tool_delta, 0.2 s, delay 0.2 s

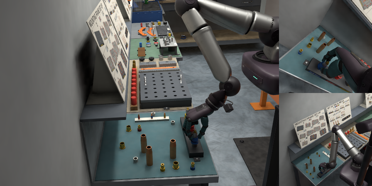R 181 679 963, -6 100 -3, -100 -6 -1, 19, tips 15 29 124, 24 63 126, 6 62 125, -10 43 56, -22 42 51. Base. Camera 753, -3 45 89, 100 6 0

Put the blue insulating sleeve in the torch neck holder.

R500499506500500500485t502512497i499492498m500497499r500499500l500500500 B500500500
